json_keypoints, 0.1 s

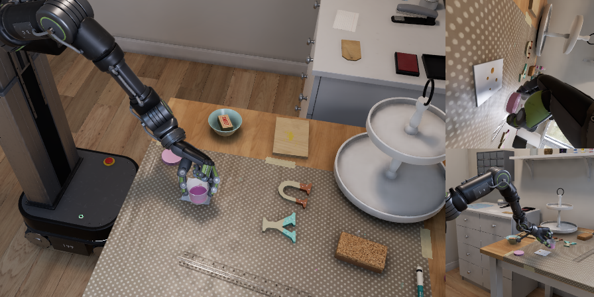R 592 -344 63, 15 -78 -61, 98 22 -4, 46, tips 16 19 113, 25 81 114, 7 80 114, -12 47 56, -25 45 51. Camera 775 -1002 953, -13 67 -73, 98 21 2
{"arm": {"points": [573.9, -250.6, 136.7, 559.8, -350.8, 64.3, 623.9, -336.6, 61.9], "thumb": [16.2, 19.0, 113.2], "index": [25.3, 81.3, 113.6], "middle": [7.1, 80.4, 114.2], "ring": [-11.8, 47.3, 55.7], "little": [-25.4, 45.0, 51.1]}}

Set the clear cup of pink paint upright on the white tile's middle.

{"arm": {"points": [563.5, -215.6, 133.3, 559.2, -314.3, 60.6, 608.2, -302.1, 58.8], "thumb": [16.4, 27.0, 112.3], "index": [25.3, 80.0, 113.7], "middle": [6.9, 73.6, 113.2], "ring": [-11.8, 46.9, 56.2], "little": [-25.2, 45.0, 51.1]}}
